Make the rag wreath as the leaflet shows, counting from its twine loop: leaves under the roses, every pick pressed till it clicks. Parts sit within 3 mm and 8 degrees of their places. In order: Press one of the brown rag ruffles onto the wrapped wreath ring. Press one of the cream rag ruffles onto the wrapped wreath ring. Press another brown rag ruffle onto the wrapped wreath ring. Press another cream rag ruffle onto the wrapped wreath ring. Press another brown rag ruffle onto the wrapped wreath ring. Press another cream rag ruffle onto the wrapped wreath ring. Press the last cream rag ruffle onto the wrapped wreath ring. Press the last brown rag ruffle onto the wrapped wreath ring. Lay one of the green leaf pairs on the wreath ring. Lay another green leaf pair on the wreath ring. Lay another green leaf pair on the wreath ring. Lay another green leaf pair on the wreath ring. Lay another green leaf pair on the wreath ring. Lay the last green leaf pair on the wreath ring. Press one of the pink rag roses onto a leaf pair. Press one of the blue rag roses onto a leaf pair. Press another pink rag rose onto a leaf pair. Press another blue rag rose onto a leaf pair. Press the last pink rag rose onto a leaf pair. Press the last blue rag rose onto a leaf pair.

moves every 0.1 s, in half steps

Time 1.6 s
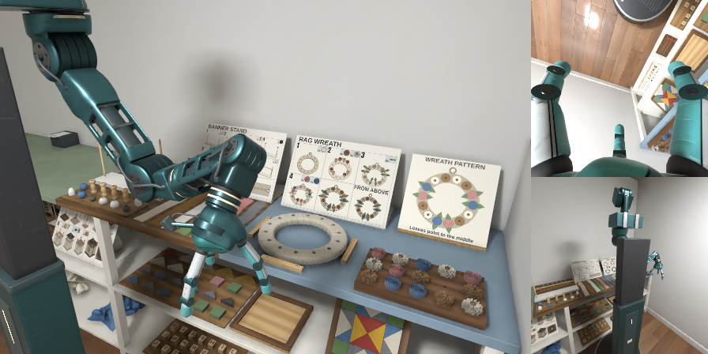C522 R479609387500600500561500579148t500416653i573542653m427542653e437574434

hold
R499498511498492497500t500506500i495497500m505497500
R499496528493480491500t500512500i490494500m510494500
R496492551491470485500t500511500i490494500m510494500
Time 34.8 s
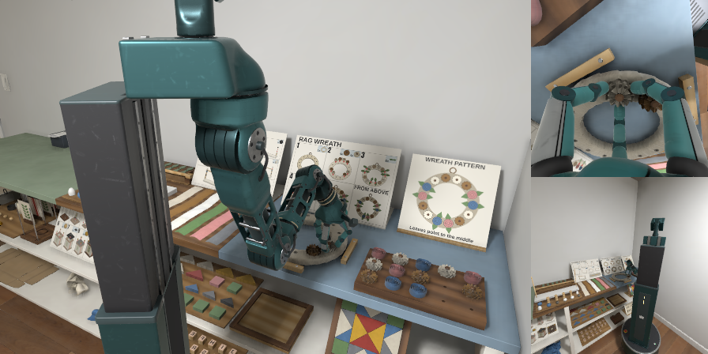C522 R549655494501600501400501492037t500473651i524514650m477513651e502623439

R500494500
R500484500
R499484498
hold
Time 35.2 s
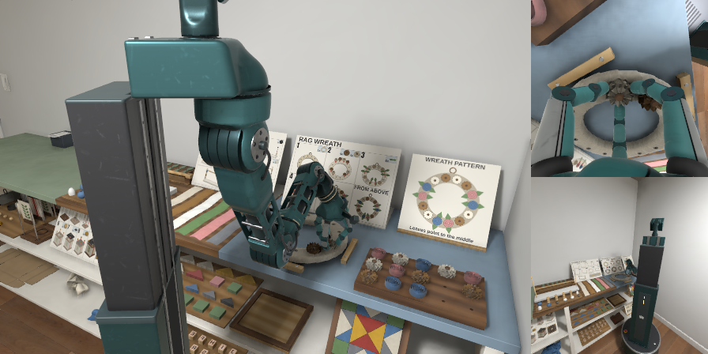C522 R549653494500600500400500492038t500473651i524514650m477513651e503623440

hold
hold
R501498502
hold
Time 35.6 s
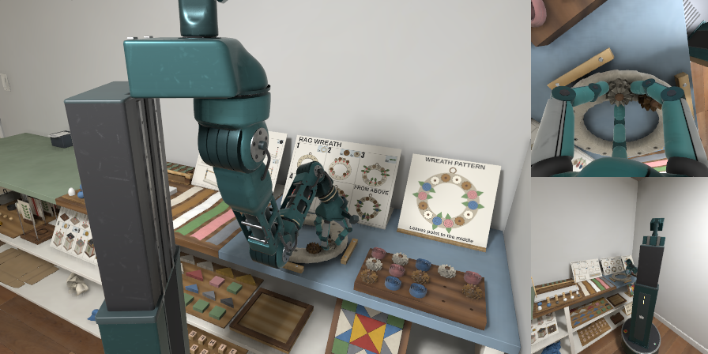C522 R549653494500600500400500492038t500473651i524514650m477513651e503623440

hold
hold
R500512500
R502524499
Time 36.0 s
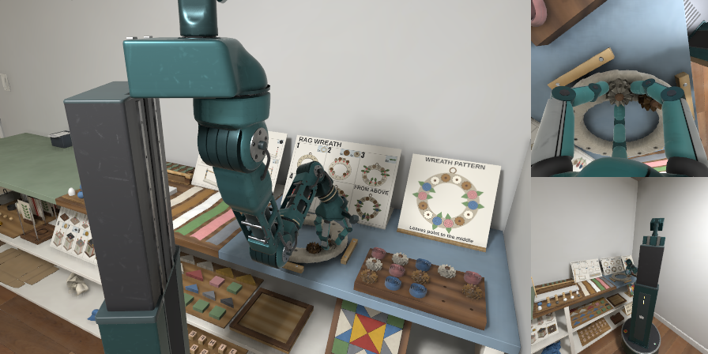C522 R549654494500600500400500492038t500473651i524514650m477513651e503623440

R500524500
R499524498
R500532500
R500540500
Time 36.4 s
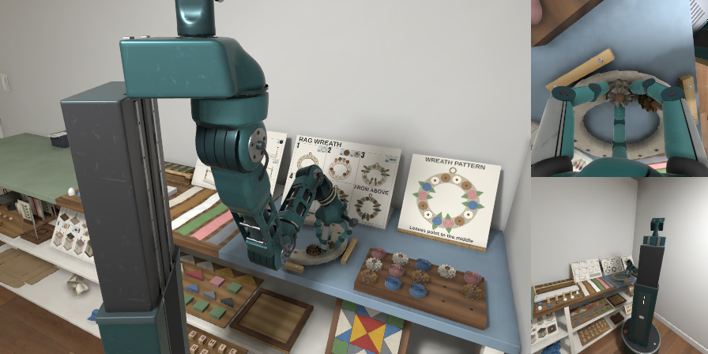C522 R549655494501600502400501492037t500473650i524514650m477513651e502623439

R500542500
R500538500
R500522500
R500504500
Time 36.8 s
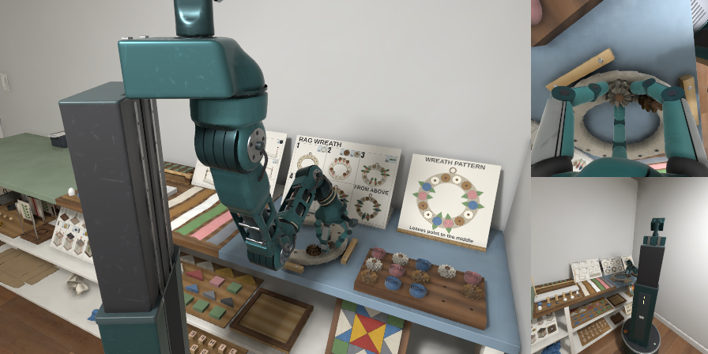C522 R549655494501600502400502492037t500473650i524514650m477513650e502623439

R500492500
R500484500
R499484498
hold
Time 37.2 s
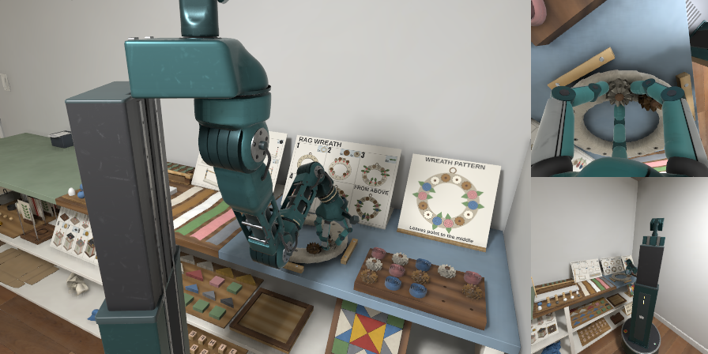C522 R549653494500600500400500492038t500473650i524514650m477513651e503623440

R499496498
hold
hold
R500498500
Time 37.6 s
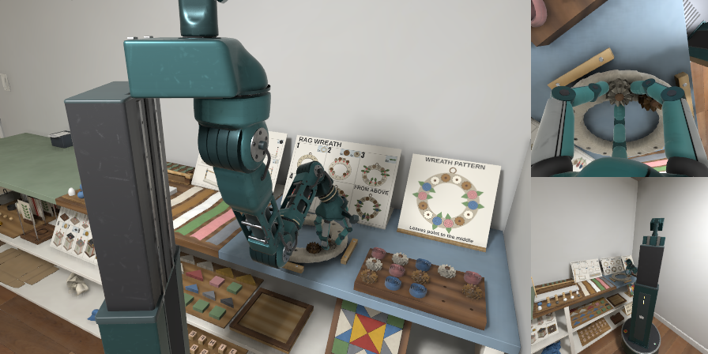C522 R549653494500600500400500492038t500473650i524514650m477513651e503623440

R500498500501498502500
hold
hold
R500510500t500522490i472484484m529483483
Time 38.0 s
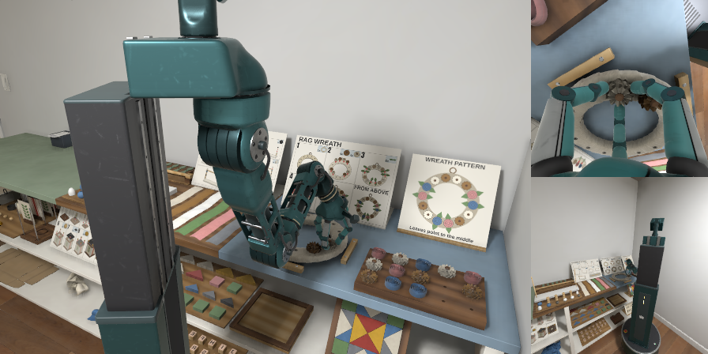C522 R549653494500600500400500491038t500473650i524514650m477513651e503623440

R499520498t500508497i490494496m511494496
R499514498500500500500t500499500i500500501m500500501
R500500500t500499500i501500500m499501500
R500486500t500499500i501501500m499501500
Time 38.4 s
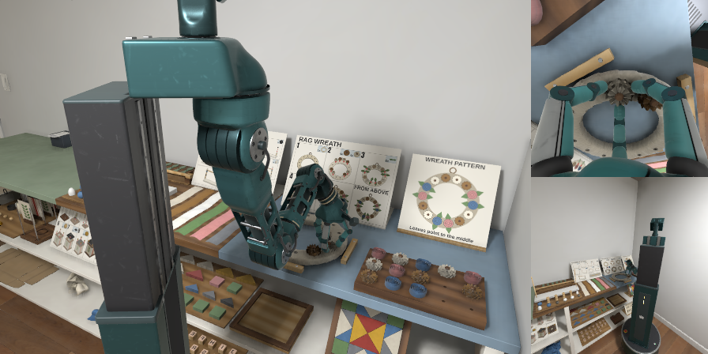C522 R549655494500600500400500492042t500470651i525515651m475514652e503623439

R502468499t500499499i501501499m499501499
R510452487500498500500
R520450470500496500500t500498500i502501500m496502500
R536470442500494500500t500497502i503502502m496502501
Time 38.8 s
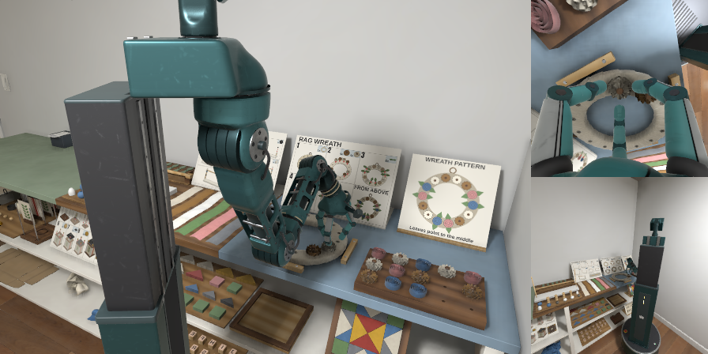C522 R551647492500600500400500491044t500469650i526515651m474515651e505622440

R554492416500494500500t500497502
R562506404500494500500i502501501m498501501
R561508405500492500500t500499500i501501500
R554508413t500499500
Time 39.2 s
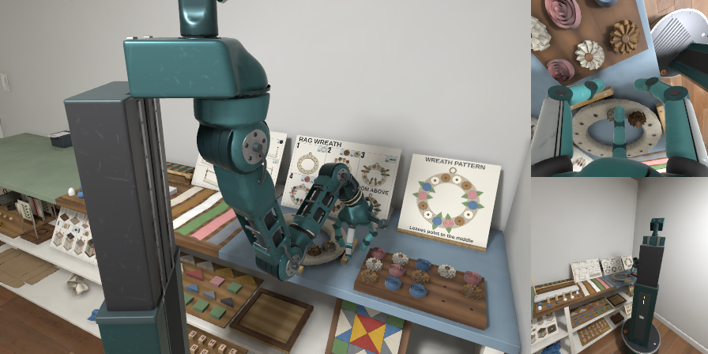C522 R562646474500600501401500486051t500466652i529517652m471517652e508625430

R546506426500494500500
R536504445
R523504462499498498500
R513502480
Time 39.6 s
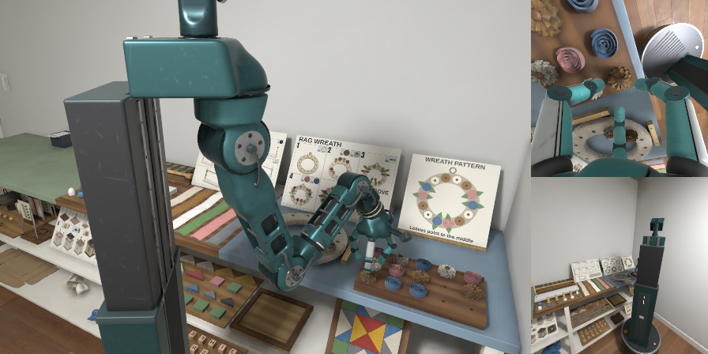C522 R571647459499600501402499482052t500466652i530517652m470517652e509626424

hold
R500500500
hold
hold
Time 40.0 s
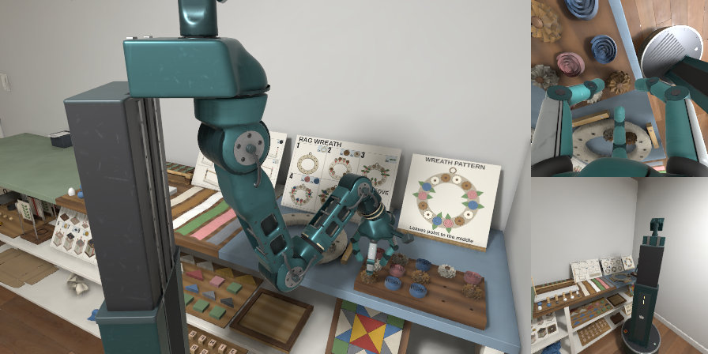C522 R572647458500600500402500482052t500466652i530517652m470517652e509626424

hold
R500518500500498500500
R500534500
R500540500
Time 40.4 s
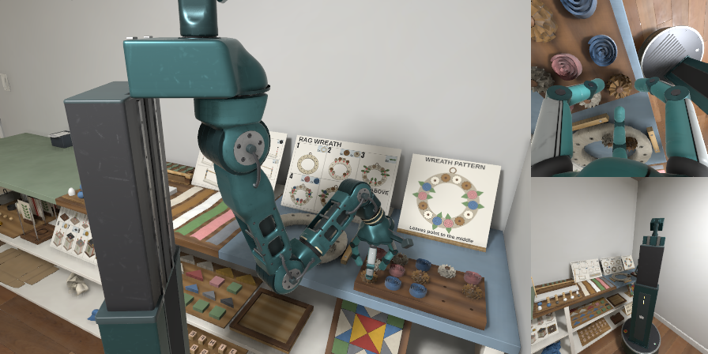C522 R572652458500600500402500481052t500466652i530517652m470517652e508627423

R500538500
R498524501
hold
R500500500
hold
Rt500502500i498499500m502499500
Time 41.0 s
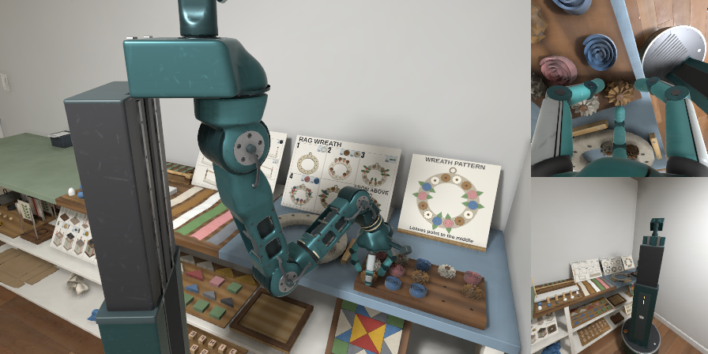C522 R572656458500600500402500481052t500466652i530517652m470517652e506628421

Rt500507500i493496500m504497500
R500502500t500510500i491495500
Rt500504500i496498500m504497500
R500502500t500499500i501500500m504497500
Rt500511496i485491494m515491494
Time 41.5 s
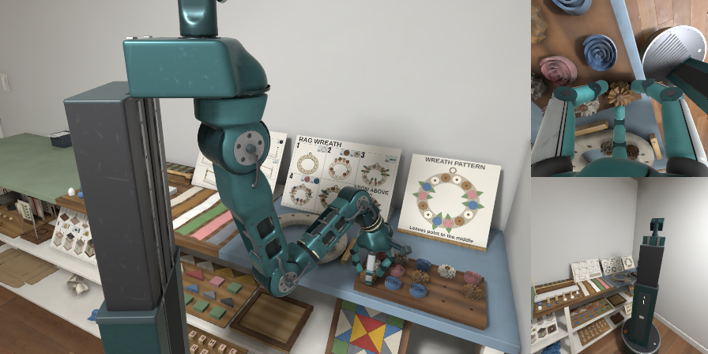C522 R572656458500600500402500481042t500471652i525515653m475515653e506628421

R500498500t500524489i470483483m529484484
R500484500t500533482i461477471m538478472
R500464500t500530484i464479475m535480476
R500440500t500524489i470482482m528484483
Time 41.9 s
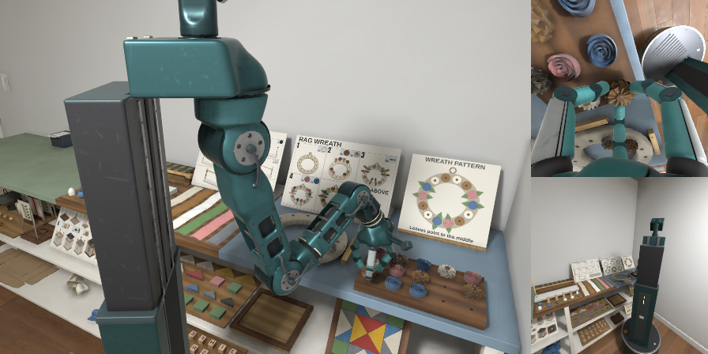C522 R572651458500600500402500481037t500474651i523513652m476514652e507627422

R499428508500498500500t500527487i467481479m532482480
R491440545498496501500t500530484i464479475m535480476
R484462583498494501500t500531483i462478473m537479474
R481482606
